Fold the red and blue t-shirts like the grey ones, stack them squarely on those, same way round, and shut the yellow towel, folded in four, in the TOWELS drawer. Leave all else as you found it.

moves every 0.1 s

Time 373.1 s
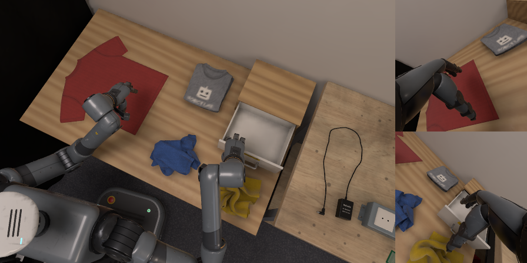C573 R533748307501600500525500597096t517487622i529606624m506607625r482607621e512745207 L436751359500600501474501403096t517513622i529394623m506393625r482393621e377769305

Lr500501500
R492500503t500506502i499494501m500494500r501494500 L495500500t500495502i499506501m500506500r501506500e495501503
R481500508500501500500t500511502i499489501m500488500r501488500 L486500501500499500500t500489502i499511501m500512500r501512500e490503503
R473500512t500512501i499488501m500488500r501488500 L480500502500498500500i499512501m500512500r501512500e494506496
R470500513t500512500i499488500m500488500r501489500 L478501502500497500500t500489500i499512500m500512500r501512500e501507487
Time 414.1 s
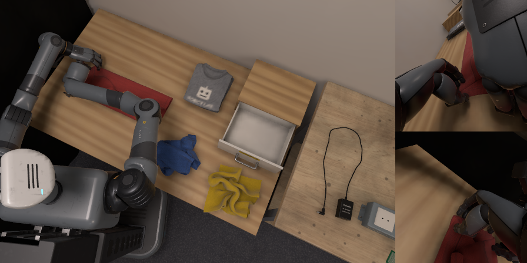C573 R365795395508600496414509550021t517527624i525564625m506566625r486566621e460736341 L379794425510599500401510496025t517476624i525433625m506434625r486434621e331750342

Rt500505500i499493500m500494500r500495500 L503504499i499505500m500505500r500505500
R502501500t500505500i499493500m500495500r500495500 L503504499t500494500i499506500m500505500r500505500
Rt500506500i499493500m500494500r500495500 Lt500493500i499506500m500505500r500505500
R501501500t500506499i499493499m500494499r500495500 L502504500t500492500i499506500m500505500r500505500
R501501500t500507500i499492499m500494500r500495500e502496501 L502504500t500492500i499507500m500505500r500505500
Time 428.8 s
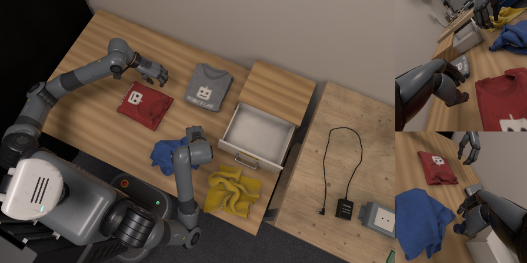C573 R501770323501600495484505599027t517525624i525568625m506568624r486568621e494779236 L461767391510599499402511517026t517474623i525432625m506432624r486432621e354748364

R499500501e508495495 L481499508500496500500 B500500482
R499500501e508495495 L482500507499496500500 B500500482
R499500501e508494495 L483500507500496500500 B500500483
R498500501500499500500e509493494 L484500506500496500500 B500500485
R498500502e512490492 L485500506500497500500 B500500487
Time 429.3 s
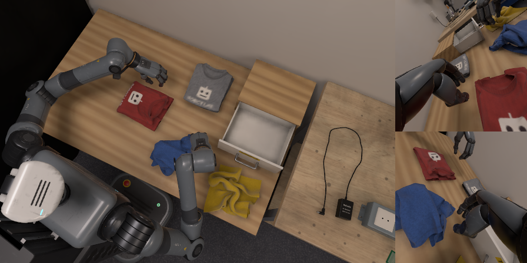C573 R504770317501600495490505599027t517525624i525568625m506568624r486568621e497776227 L460767391511599499402511515026t517474623i525432625m506432624r486432621e352748366

R499500502e515487490 L486500506500497500500 B500500488
R499500502e514486489 L487500506 B500500489
R499500502500499500500e513486490 L489500505500498501500 B500500491
R498500503e515484490 L490500503500498501500 B500500493
R498500503e516481488 L491500503500498500500 B500500494
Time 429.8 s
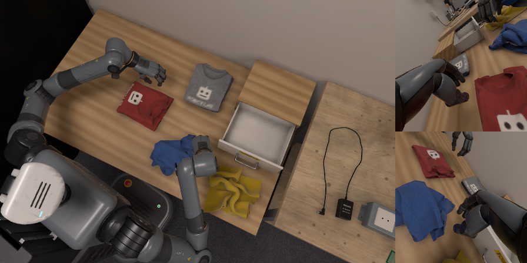C573 R506770314501600495492505600027t517525624i525568625m506568624r486568621e504768217 L458767392510599499402510515026t517474623i525432625m506432624r486432621e351748366

R498499502e516479488 L493500503 B500500496
R499499502501499500500e513481490 L495500502500499500500 B500500498
R499500503e510485494 L496500502
R498500503500499501500e508489497 L496500502500499500500
Re511482495 L496500501
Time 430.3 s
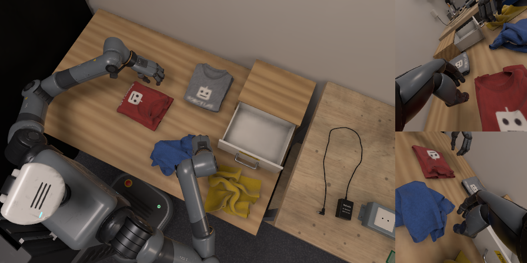C573 R505770315501600495492505600027t517525624i525568625m506568624r486568621e511759212 L457767393510599499401510514026t517474623i525432625m506432624r486432621e349747366

R499500501
L500499500
R500500500
hold
hold
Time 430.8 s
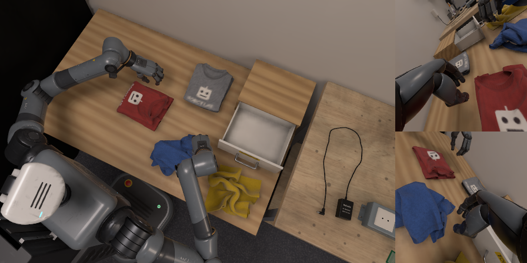C573 R505770315500600495492505600027t517525624i525568625m506568624r486568621e513755211 L456767393510599499401510513026t517474623i525432625m506432624r486432621e349747366

L494501495500503500500t500502500i500499500m500498500r500498500
L487503489500506501500t500507500i501493500m500493500r499492500
L483505487500507502500t500513500i501488500m500488500r499489500
L483507486500508502500t500516500i502484500m500485500r499488500
L482511485500510502500t500518500i502483500m500483500r499486500
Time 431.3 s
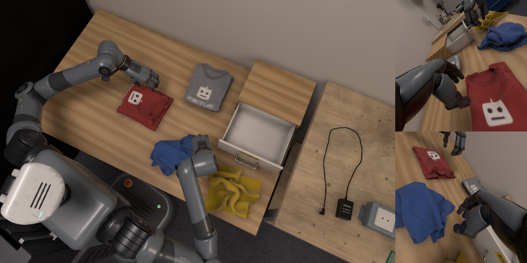C573 R505770315500600495492505600027t517525624i525568625m506568624r486568621e513755211 L449770387508600498404508525055t517489624i527417625m506417625r484419621e343747364

L482514484500511502500t500518500i502483500m500482500r499484500
L484517485500511502500m500488500r499486500
L486520487500510502500
L488524488500507501500
L491526491500504500500
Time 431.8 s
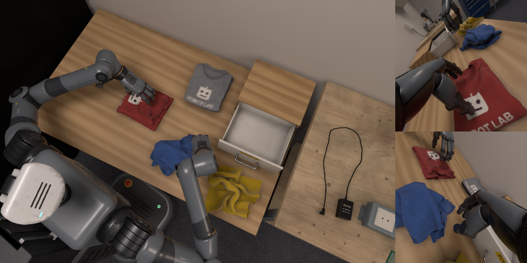C573 R505770315500600495492505600027t517525624i525568625m506568624r486568621e513755211 L441780380505600498409505541085t517504623i528403625m506403625r483403621e337749360

L495525495r500499500
L499522498500501500500
L500519499
L500516500
L500510500
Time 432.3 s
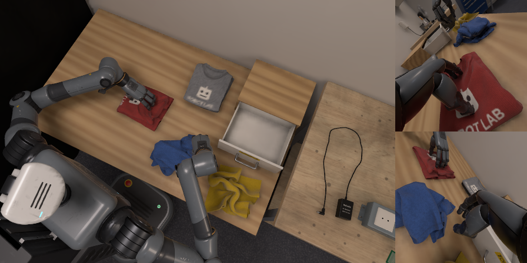C573 R505770315500600495492505600027t517525624i525568625m506568624r486568621e513755211 L440792378505600498410505542085t517504623i528403625m506403625r483403621e336753357

hold
hold
hold
L500503500
L500505500
L500504500500497500500
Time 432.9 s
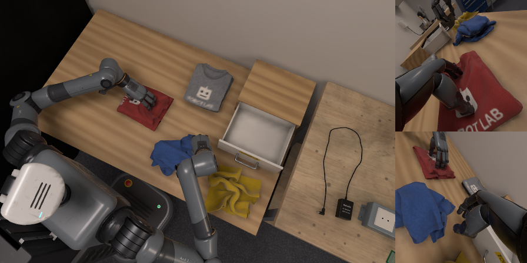C573 R505770315500600495492505600027t517525624i525568625m506568624r486568621e513755211 L440793379505600498410505542085t517504623i528403625m506403625r483403621e336753356

L500503500500494500500m500499500
L500503500499492500500
L499503500499491500500
L499502500500490500500t501499501
L500503500500489500500
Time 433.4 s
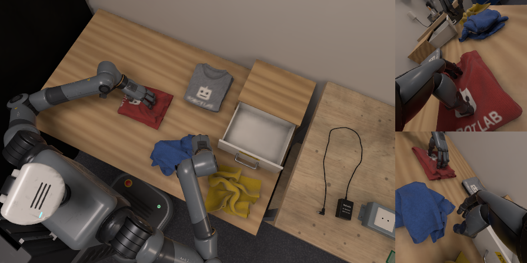C573 R505770315500600495492505600027t517525624i525568625m506568624r486568621e513755211 L440793379505600499404505527085t515504624i528403625m506402624r483402621e333754354

L500503500499487500500t502499500
L499503500499486500500
L499503500500486500500
L500503500500487500500t503499500
L500502500500487500500
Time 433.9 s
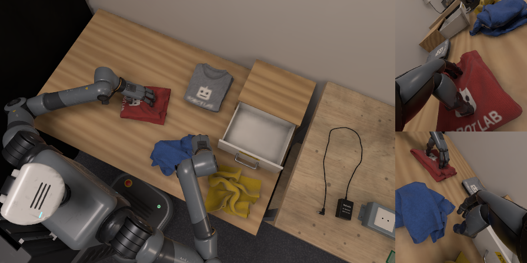C573 R505770315500600495492505600027t517525624i525568625m506568624r486568621e513755211 L440793379505600500400505503085t516504623i528403625m506402624r483402621e330755351

L500503500500488500500
L500503500499489500500
L500502500499490500500m500501500
L500502500500491500500t502500501
L500503500500493500500
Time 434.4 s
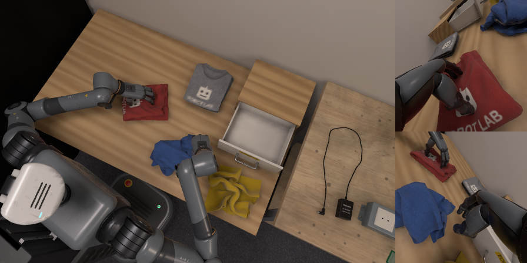C573 R505770315500600495492505600027t517525624i525568625m506568624r486568621e513755211 L440793379506600501401506485085t517504624i528403625m506403624r483402621e329758348

hold
hold
L499503499500499500500
hold
Lt501500500m500500501
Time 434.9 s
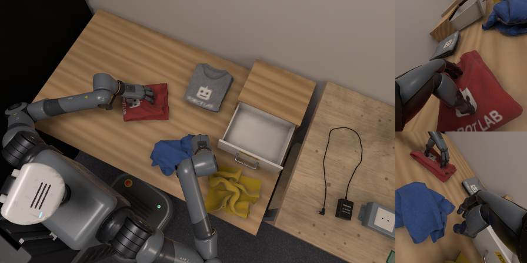C573 R505770315500600495492505600027t517525624i525568625m506568624r486568621e513755211 L440793379505600502402506483084t517504624i528403625m506403624r483402621e329759347

L500503500499499500500
L500503500499497500500
L500503500500494500500
L500503500500492500500
L501503500499491500500t501500499
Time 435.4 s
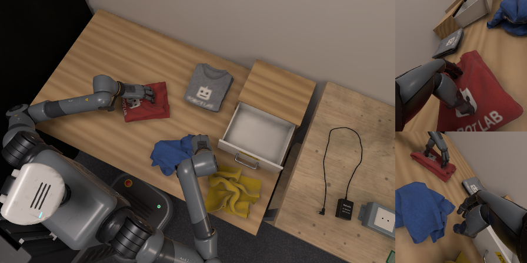C573 R505770315500600495492505600027t517525624i525568625m506568624r486568621e513755211 L440793379505600502403506476085t517504624i528403625m506403625r483402621e330760346

L501503500499490500500
L501503500500490500500m500500499
L501503500500489500500t501499500
L501503501500488500500
L501502501500487501500t501499501
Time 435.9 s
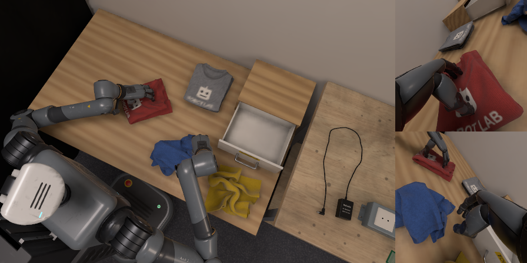C573 R505770315500600495492505600027t517525624i525568625m506568624r486568621e513755211 L441793379505600503411506456085t517504623i528403625m506403624r483402621e332764343

L501502500500486501500
L501502500500485500500
L501503501500485500500
L502503501500485500500
L502502501500485500500m500499501
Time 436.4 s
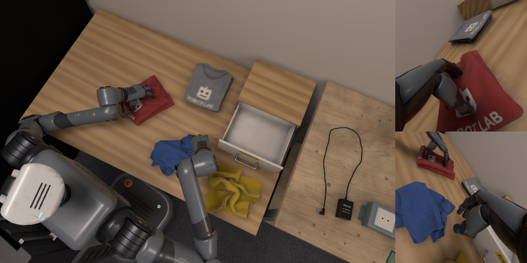C573 R505770315500600495492505600027t517525624i525568625m506568624r486568621e513755211 L442793380504600504426506433085t517504624i528403625m506403624r483402621e336770340

L502502500500485500500
L501503500500486500500t502498500
L501503501500487500500
L501502501500487500500
L501502501500488501500
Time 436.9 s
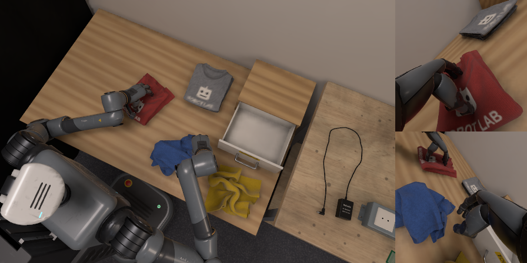C573 R505770315500600495492505600027t517525624i525568625m506568624r486568621e513755211 L442793380503600505444506417084t517503623i528403625m506402625r483402621e342775337

L502503501500489501500t501500501
L502503500500490500500
L501502500500491500500
L500503500499492500500
L500501501499493500500
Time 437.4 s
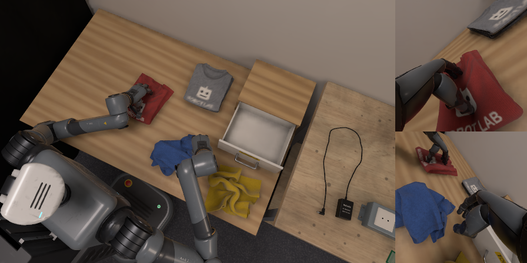C573 R505770315500600495492505600027t517525624i525568625m506568624r486568621e513755211 L443793380502600505458505409084t517504624i528403625m506402625r483402621e348777336

L500491502t501500500
L500481503
L500477505501503500500t500499500i500502500r500504500
L498477507501507500500t499495501i500505501m500502500r501506500e499492513
L496478512500512500500t499492501i500505501m500503500
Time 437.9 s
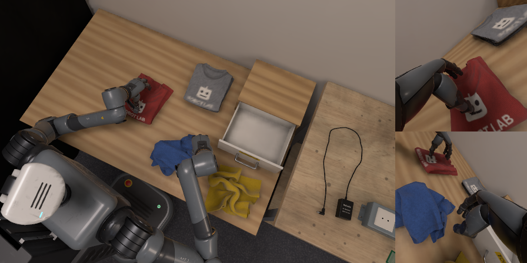C573 R505770315500600495492505600027t517525624i525568625m506568624r486568621e513755211 L442783383502600505453506412080t517501625i528406625m506403625r483407621e350776340

L493480517499515500500t499502499i500498500m500500499r500497500
L490482523500515500500
L488484527500515500500
L487488528500514499500
L487493528500513499500
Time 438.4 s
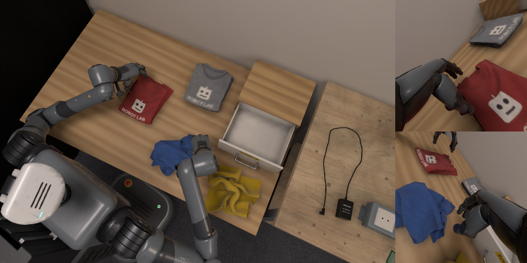C573 R505770315500600495492505600027t517525624i525568625m506568624r486568621e513755211 L437775395504600504432505427085t516504623i528403625m506402624r483403621e344769346

L487496526500511500500
L489497522500508500500
L493499513500504500500
L498500504
L500500500
hold
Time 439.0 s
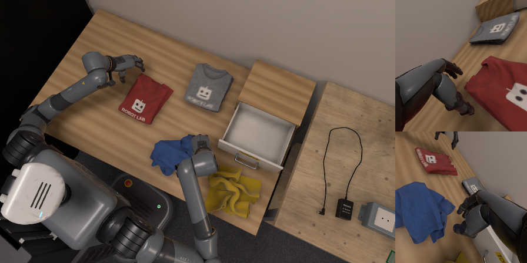C573 R505770315500600495492505600027t517525624i525568625m506568624r486568621e513755211 L433773404504600503424505436085t516504623i528403625m506402624r483403621e341766348

hold
hold
hold
L501501499
hold
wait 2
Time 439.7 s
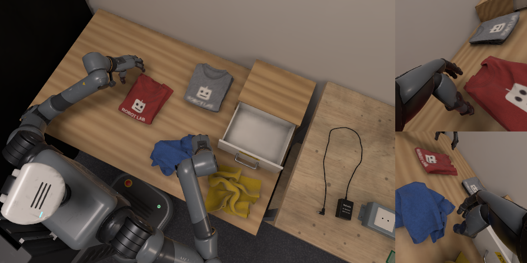C573 R505770315500600495492505600027t517525624i525568625m506568624r486568621e513755211 L433774404504600503424505436085t516504623i528403625m506402624r483403621e341766348

R495500510t500495500i500505500m500505500r499506500 L500500501t501494500i500505500m500506500r500505500
R491500521500501500500t500489500i501510500m500511500r499510500 Lt501488500i499511500m500512500r501510500
R489500526r499510500 L501500501499500501500t500488500i499511500m500513501r501511500
R488500528500501500500 L501501502t500488500i499511500m500512501r501511500
R487500530500501500500i500502500 L501501501499500501500t500497500i500501500m500501500r501506500
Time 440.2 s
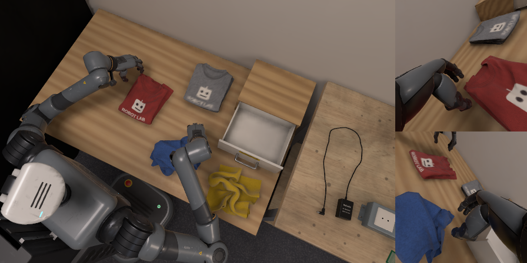C573 R500770326500600494493506600047t517515624i526578625m506579624r485579621e517756223 L433774404503600502424504436059t517491624i527416625m506416625r484415621e341766349

R485500532500501500500 L502500501499500501500t501488499i500506499m500503499r501506500
R483501536500501500500 L502501502499500501500t500497500i500504500m500503500
R482502538500501500500 L502502502499499502500t500501500i500501500m500501500
R480502540500502500500 L503502502499499502500t500491499i500506500m500504500
R479502542 L503502502499500501500t499500500i500501500m500502500
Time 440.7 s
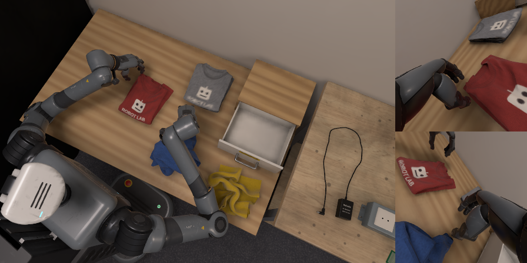C573 R490771348500600493496507600048t517514624i526579625m506579624r485579621e518757246 L435775405500600500424500435044t517482623i526422625m506420624r485421621e343765351

R478503544501501500500 L503502503499500501500t500494500i500504500m500503500
R477503544501502500500 L503503503498500502500t500505500i500498500m500500501
R478504543500502500500 L503504503498500502500m500499500
R479505541500502500500 L504504503499499502500t500504500m500499500
R479507538500501500500 L504505503499499502500
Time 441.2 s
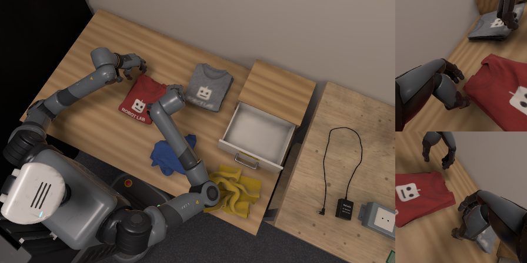C573 R478773371500600492499508600048t517514624i526579625m506579624r485579621e511755270 L436777407496600497425495434048t517485623i526421625m506421625r485421621e346764353

R480511536499501500500 L504507503498500502500
R482514533499501500500 L504509503498500502500
R484515529500501500500 L503511503498500502500
R485516525500501500500 L503510503498500502500
R486515523499501500500 L503509502499500502500
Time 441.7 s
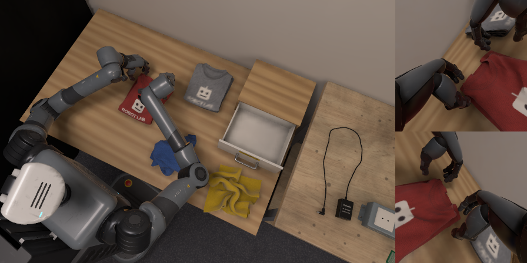C573 R468781388500599488501512599048t517514624i526579625m506579624r485579621e501753286 L438782409492599493425490435048t517486623i526421625m506421625r485421621e350764354

R488514521 L503508502499500501500
R490514518500501501500 L503509502499500501500
R494513510 L502510501
R498513503 L500512500
R500516499 L500515499
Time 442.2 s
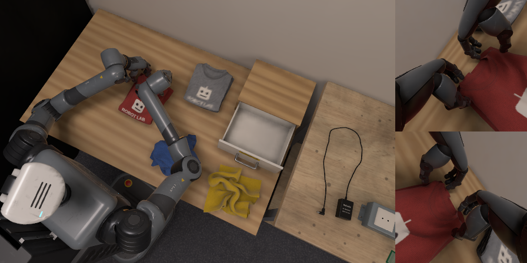C573 R465787394500599488502512599048t517514624i526579625m506579624r485579621e495752292 L439787409491599492425488435048t517486623i526421625m506421625r485421621e351765354

R500518499 L500518499
R500517500 L500517500
R500513500 L500513501
R500508499 L499508500
Ri500501500 L498508499499500501500
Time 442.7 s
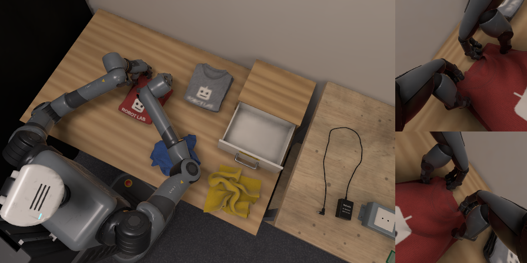C573 R465794394500599489502511599048t517514624i526578625m506579624r485579621e494754290 L439793409492599493425490435048t517486623i526422624m506421625r485421621e350766352

L499507500
Ri500501500
Rm500500501 Li500498501
hold
Rt500502500i500499500m500499501r500498500 Lt500498500i500500501m500502500r500502500
R501505499500500500500t500505500i500496500m500495500r500495500 L498507499500500501500t500495500i500505500m500505500r500505500
R500505498501500500500i500495500 L497506498501500499500m500505500r500505500
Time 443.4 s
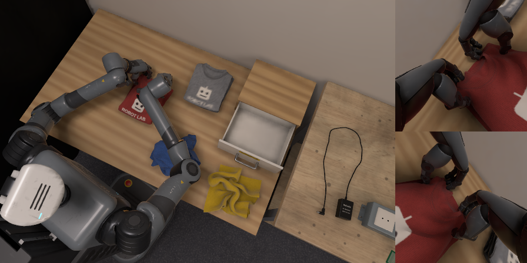C573 R465794394500600491502509600045t517516624i526577624m506578625r485577621e494755290 L439793409493600494425491435045t517484623i526423625m506422625r485423621e350767352

R500504496502500500500t500505500m500495500r500495500 L496505498501500498500t500496500i500505500m500505500r501506500
R501503496503500500500t500504500i500496500m500495500r500494500 L496504498501500498500t500496500i500505500m500505500r501506500
R501502497502500500500t500504500i500496500m500495500 L497503498501500499500m500505500r501506500
Rt500504500i500496500m500495500r500494500 L498503499t500496500i500505500m500505500r501506500
Rt500505500i500496500m500495500r501494500 Lt500496500i500505500m500506500r501506499
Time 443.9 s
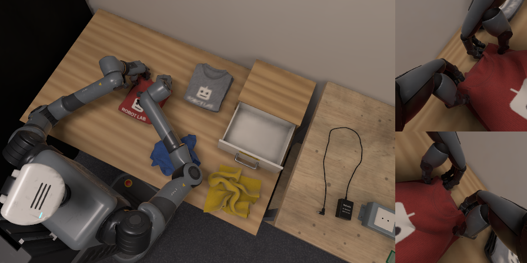C573 R464794393500600495501505600034t517521624i526571624m506571625r485569621e495757287 L438793408497600497425496435033t517479623i526428625m506430625r486432621e347768349

Rt500505500i500496500m500495500r501494500 Lt500496500i500505500m500506500r501506499
Rt500505500i500496500m500494500r501494500 Lt500496500i499506500m500506500r501506500
Rt500506500i500496500m500494500r501494500 Lt500495500i499506500m500506500
Rt500506499i500496500m500494499r501494500 Lt500495500i499506500m500506500r500505500
Rt500506499i500496500m500494499r501494500 Lt500495500i499507500m500506500r500506500
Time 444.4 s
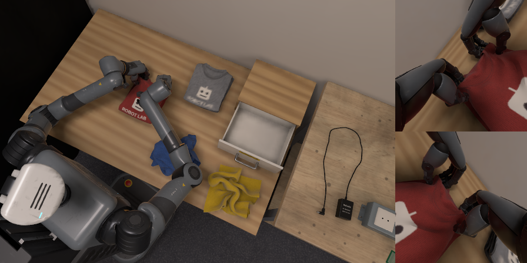C573 R465794393500600495501505600022t517526624i525566625m506564625r486559621e495757287 L438793408497600497425496435021t517474624i525435625m506438625r486441621e347768349

Rt500506500i500495500m500494500r501494500 Lt500494500i499507499m500507499r500505500
Ri500495500m500495500r501494499 Lt500494500i499507499m500507499r500505500
Rt500506500i500495500m500495500r501494499 Lt500493499i499507499m500507499r501506500
Rt500508499i500495500m500494499r501494500 Lt500497499m500506499r501506500
Rt500504499i499495500m500494499 Li499505500m500507499r500505500
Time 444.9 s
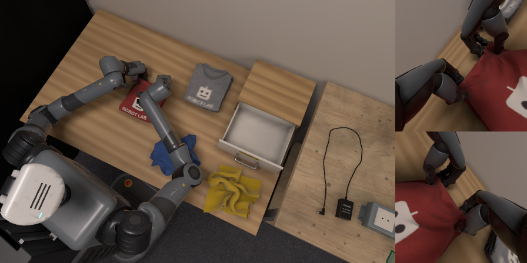C573 R464794392500600495501505600013t516529624i525560625m506558625r487551621e495757287 L438793408497600497425495434010t517471624i524443625m506445626r487449621e347768349

Ri499494499m500494499 Li500505500m500507499
R501499499501501500500i499493499m500494499 L499499500i499506500
R500495498501501499500i499493499m500494499 L498495498501500500500i499507499
R499490497501500499500m500493499 L498490497502500500500t500493499i500504498m500504498
R498485496502500499500i499494499 L498486496502500499500t501482495i499509496m500507496
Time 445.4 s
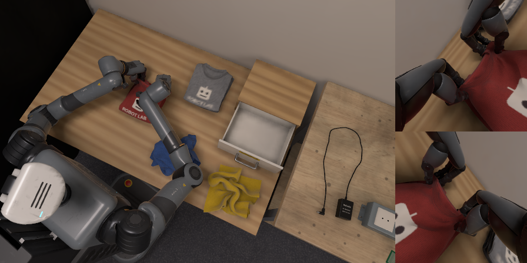C573 R464792392500600496502504600008t516528624i524554625m506553626r487548621e496757286 L438792408497600498425496434006t517472624i524449625m506450626r487452621e346768349

R498483495503500499500t501509498i500497499m500497498 L498483495503500499500t503472491i499513494m500509495
R499482494503500499500t502521494i499491496m500495496 L498481495503500499500t503469488i499516493m500510495
R499482495502500499500t504531489i499485493m500491495 L498482496502500499500m500511494
R498483496502500498500t505534487i499483492m500489494 L498484496502500499500t503469488i499517492
R498486497 L498486496502500499500i499518492
